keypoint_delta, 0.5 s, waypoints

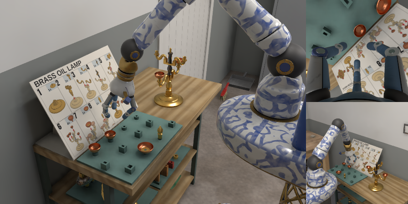R -128 592 964, -26 96 6, -93 -27 26, 53, tips 0 -35 146, 30 18 146, -30 17 146. Base. Camera 712, 1 49 87, 100 -1 0

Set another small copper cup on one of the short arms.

R449540477559491488562528487t500500500i500500500m500500500 B500500500
